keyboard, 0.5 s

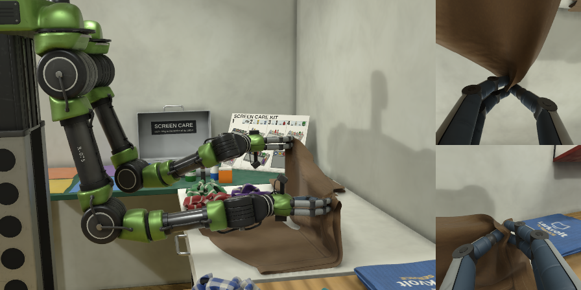R 276 374 1207, 99 0 -11, -11 0 -99, 0, tips 0 -14 143, 12 1 147, -12 1 145. L 230 259 1550, 99 0 14, -14 0 99, 0, tips 0 7 145, 12 -6 145, -12 -3 147. Base. Camera 1326, 0 17 99, 100 2 0

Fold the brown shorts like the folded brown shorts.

R> a3 f4 s1 L> a7 f7 s1
